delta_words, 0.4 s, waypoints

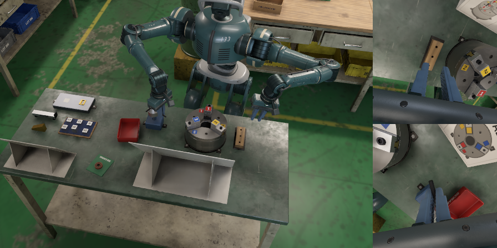R -106 1137 1057, 1 100 0, -63 1 -78, 6. L 317 1119 1019, -22 97 1, -97 -22 3, 22. Base. Camera 1326, 1 75 66, 100 -1 0

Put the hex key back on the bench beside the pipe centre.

R down 100 ccw 1 close 6 L right 64 down 4 near 18 tipaway 1 ccw 9 tipright 13 B499500500
